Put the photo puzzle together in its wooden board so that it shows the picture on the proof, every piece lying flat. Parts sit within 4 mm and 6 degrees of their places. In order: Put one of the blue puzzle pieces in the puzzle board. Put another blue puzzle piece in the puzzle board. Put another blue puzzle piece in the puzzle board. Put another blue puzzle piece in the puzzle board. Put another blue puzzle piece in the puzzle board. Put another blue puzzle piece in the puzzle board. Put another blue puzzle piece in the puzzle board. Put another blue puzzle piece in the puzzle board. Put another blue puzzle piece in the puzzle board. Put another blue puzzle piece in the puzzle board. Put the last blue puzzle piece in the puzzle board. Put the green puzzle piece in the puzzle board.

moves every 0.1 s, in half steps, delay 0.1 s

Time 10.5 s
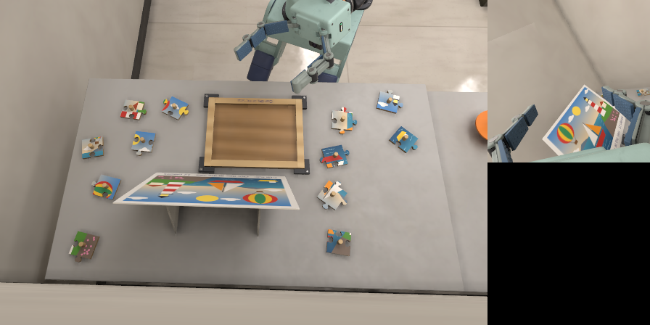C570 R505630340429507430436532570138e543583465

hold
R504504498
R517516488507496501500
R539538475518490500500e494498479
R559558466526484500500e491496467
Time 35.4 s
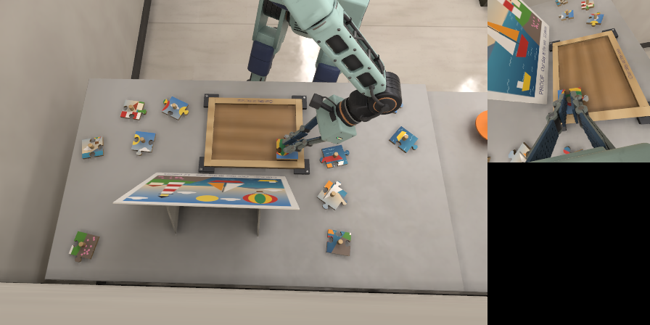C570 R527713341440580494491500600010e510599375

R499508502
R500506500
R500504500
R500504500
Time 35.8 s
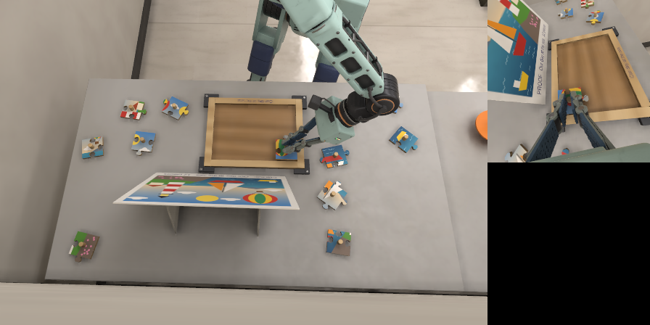C570 R527714341440580494491501600010e510600375

R500504500
R500506500
R500506500
hold
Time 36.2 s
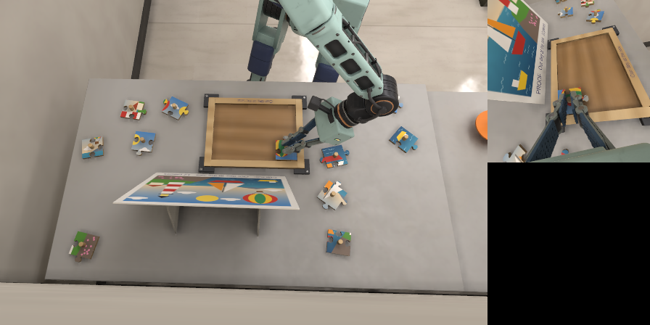C570 R527715341440580494491500600010e510600375

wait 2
R500502500
R500504500500498500500
R500506500
R500506500
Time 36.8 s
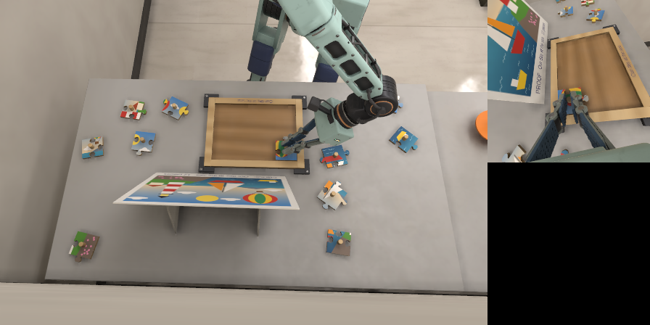C570 R527716341440580494490501600010e510601374

hold
R500502500
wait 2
R500500500500500500519
hold
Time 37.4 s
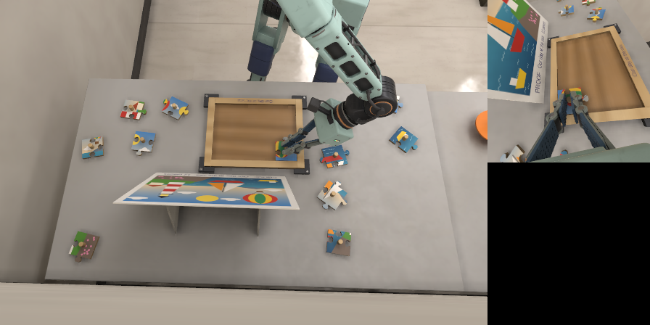C570 R527717341440580494490500599010e511601374

hold
R500500500
hold
hold
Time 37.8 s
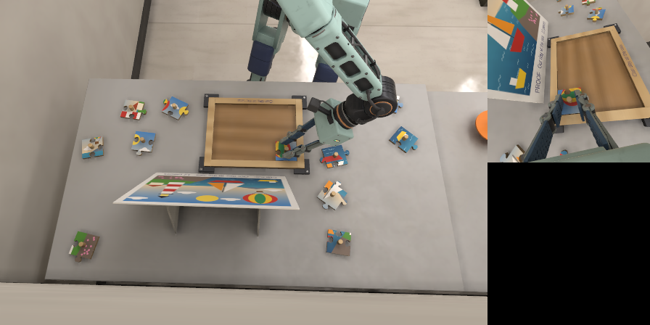C570 R527717341440580494490500599030e511601374

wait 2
R500490500500500500504
R503478500e494488508
R517462498500496497500e498480512
R537454496500492497526e510472510
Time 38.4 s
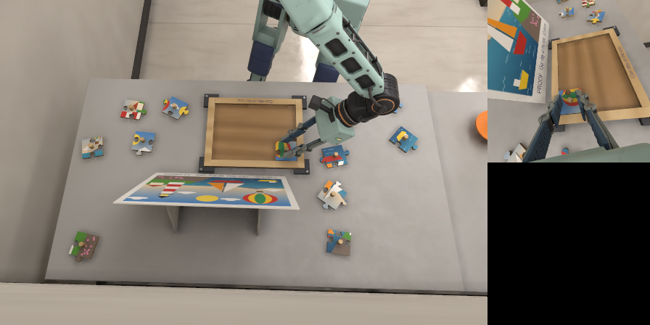C570 R527714341440580493490500599034e510600375

R570458490500484497500e531476500
R601472487502476494540e547490487
R614486485502472494539e553502479
R611496485502472494500e556512476
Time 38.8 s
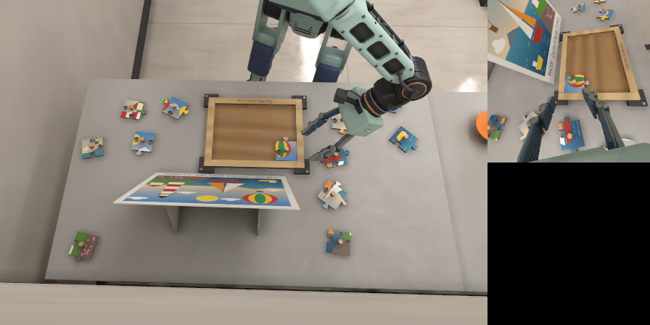C570 R544706339445582486476501597072e516595375

R584502489501478496500e542510483
R553502495501486496500e526508490
R523500498
R506500499
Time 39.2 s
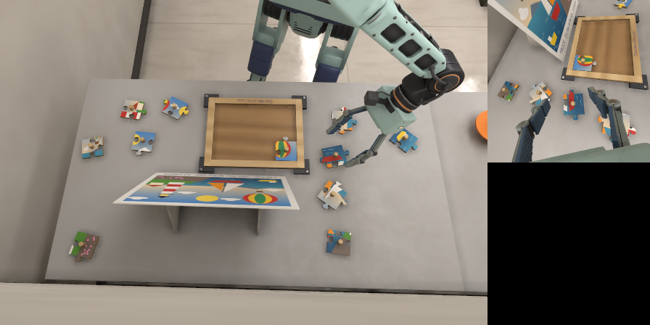C570 R560706337449584479462500593090e525597371

hold
hold
hold
R499514502500500500465
R496530505500500500460
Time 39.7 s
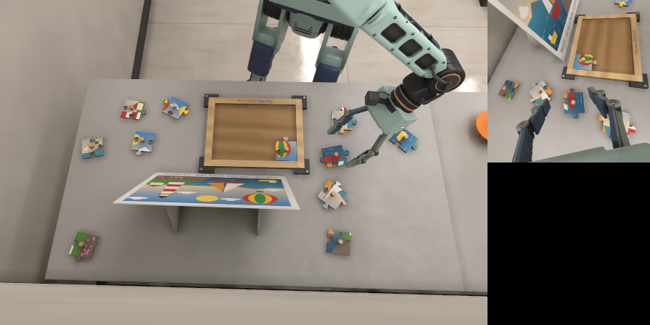C570 R560706337450584479462501593090e525598371

R496544505500500500460
R497546503500500500460
R500540503500500500460e503530487
R500530500500500500468
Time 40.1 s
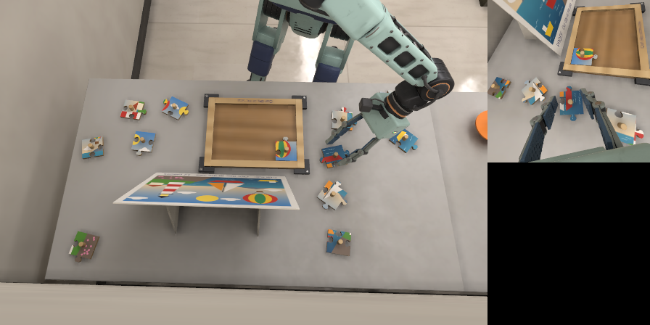C570 R560715337450584479462500593049e527602369

R500518500
R500508500
R500504500
hold
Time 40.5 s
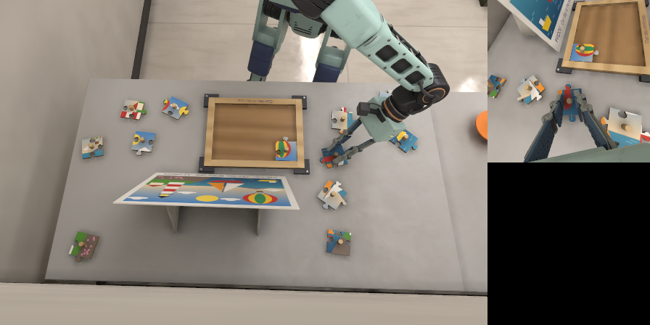C570 R560719338450584479462500593024e527606367

hold
R500500500500500500476
hold
hold
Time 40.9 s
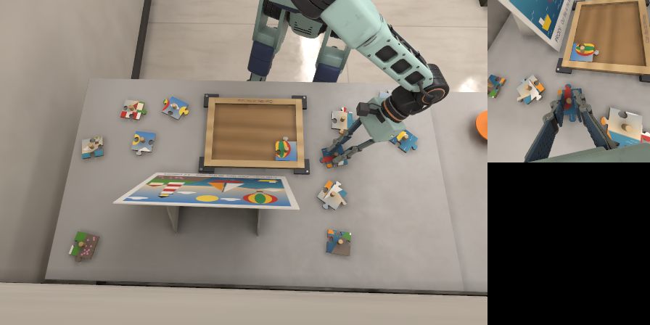C570 R560719337450584479462500593016e527606367

hold
hold
hold
hold
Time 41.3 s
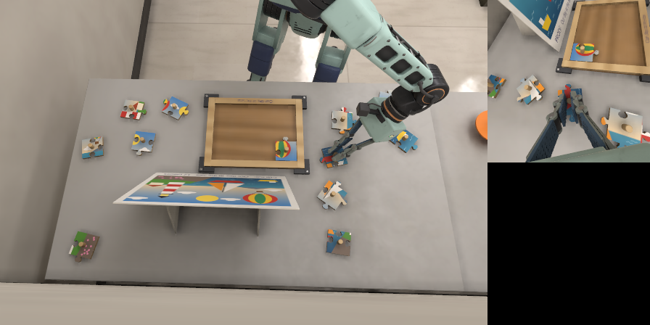C570 R560719337450584479462500593010e527606367

hold
R500486500
R499470502
R491450508
R477438515500502500500e473454527
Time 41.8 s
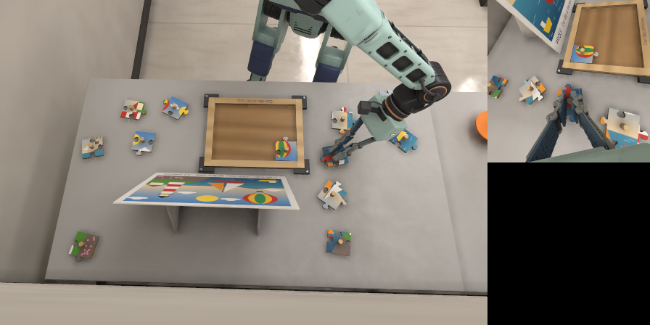C570 R560716338450584479462500593010e527603368

R459446528500506500500e459456531
R440464541502510501500e454460534
R424482551502512501500e448466538
R416496558502514501500e443472538
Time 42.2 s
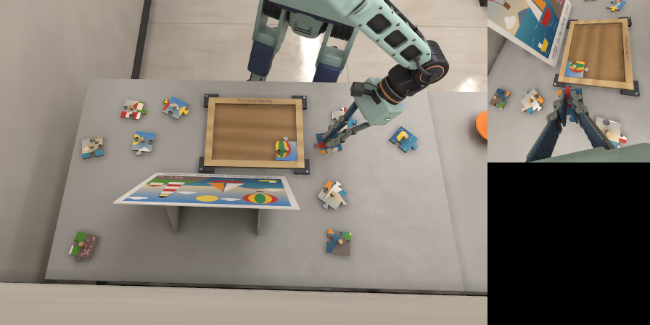C570 R551705344449584481466501594010e518593375

R411500561500514500500e444474542
R411500561502514501500e443472547
R409500563502514501500e445474551
R414502561502512501500e448476553
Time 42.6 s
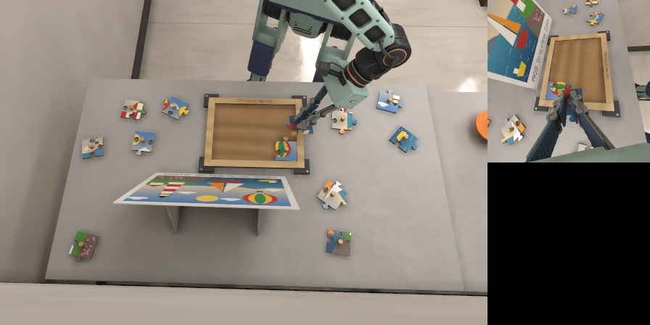C570 R532704357448584486475501597010e506587385

R421506554502512501500e455480548
R432512548500510500500e463490539
R451520532500508500500e473504520
R471530520e483520499
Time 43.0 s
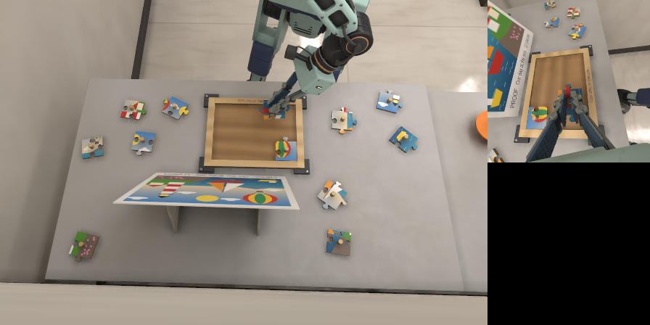C570 R516705368447584490483501599010e496583395

R488532508502502501500e491528482
R497528503e497526479
R500518500e499518486
R500510500
